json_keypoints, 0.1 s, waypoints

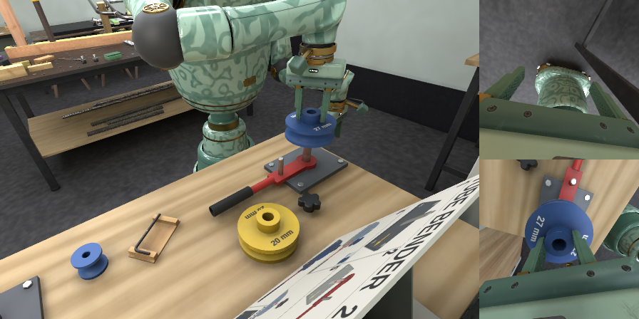R 459 -139 970, 0 0 -100, -94 -34 0, 43. L 395 114 754, 0 0 -100, 0 -100 0, 110. Base. Camera 739 -648 1252, -58 57 -58, 73 68 -6
{"right": {"points": [459.5, -138.8, 1089.9, 489.2, -128.1, 969.9, 429.8, -149.9, 969.9]}, "left": {"points": [395.5, 114.1, 873.8, 395.3, 49.1, 753.8, 395.3, 179.1, 753.8]}, "base": [0.0, 0.0, 0.000]}

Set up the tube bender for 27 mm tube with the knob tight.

{"right": {"points": [458.4, -139.8, 1087.4, 483.9, -130.2, 967.5, 434.1, -148.8, 967.3]}, "left": {"points": [394.8, 114.2, 874.8, 394.8, 49.2, 754.8, 394.8, 179.2, 754.8]}, "base": [0.1, 0.6, 0.001]}
